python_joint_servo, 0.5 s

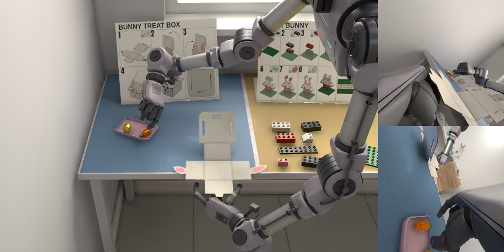R joints 30 14 41 -112 78 31, 583 -183 60, 51 29 -81, -37 92 10, 26, tips 15 18 124, 23 75 125, 5 44 74, -11 40 66, -27 38 60. L joints -2 4 51 120 -68 -49, 342 42 -23, -2 -100 0, -100 2 -7, 79, tips 15 23 119, 20 -31 83, 5 -112 125, -11 -33 67, -26 -32 62. Torso joints 502. Base. Camera 418 1032 985, 1 -79 -61, -100 0 -1
right.servo_j([0.524, 0.238, 0.715, -1.949, 1.359, 0.536])
right.gripper.move(0.026)
right.move_thumb(0.015, 0.018, 0.124)
right.move_index(0.023, 0.075, 0.125)
right.move_middle(0.005, 0.044, 0.074)
right.move_ring(-0.011, 0.040, 0.066)
right.move_little(-0.027, 0.038, 0.060)
left.servo_j([-0.027, 0.077, 0.895, 2.091, -1.180, -0.858])
left.gripper.move(0.079)
left.move_thumb(0.015, 0.023, 0.119)
left.move_index(0.020, -0.031, 0.083)
left.move_middle(0.005, -0.112, 0.125)
left.move_ring(-0.011, -0.033, 0.067)
left.move_little(-0.026, -0.032, 0.062)
torso.move(0.502)
base.move(0.000, 0.000, 0.000)

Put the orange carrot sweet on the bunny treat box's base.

right.servo_j([0.608, 0.234, 0.456, -1.927, 1.300, 0.363])
right.gripper.move(0.025)
right.move_thumb(0.015, 0.019, 0.124)
right.move_index(0.023, 0.074, 0.126)
right.move_middle(0.005, 0.044, 0.075)
right.move_ring(-0.011, 0.040, 0.067)
right.move_little(-0.027, 0.037, 0.060)
left.move_index(0.020, -0.031, 0.082)
left.move_ring(-0.010, -0.033, 0.067)
left.move_little(-0.025, -0.032, 0.063)
